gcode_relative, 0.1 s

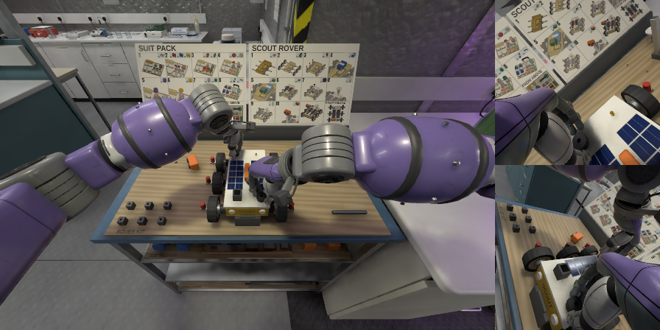R 427 -36 959, -1 -1 -100, 78 62 -1, 18, tips 14 31 124, 23 64 125, 6 63 124, -10 42 56. L 596 39 959, -1 0 -100, -98 18 1, 31, tips 15 -24 124, 24 -69 125, 7 -70 125, -10 -40 66. Base. Head 0 45. Camera 165 0 1324, 71 0 -70, 0 -100 0

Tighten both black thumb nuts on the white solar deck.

T1 G91 G1 X0.0 Y0.0 Z0.0 A0.1 B0.0 C-10.0 S2.9
T2 G91 G1 X-0.4 Y-0.5 Z-0.3 A-0.1 B0.0 C8.6 S30.6
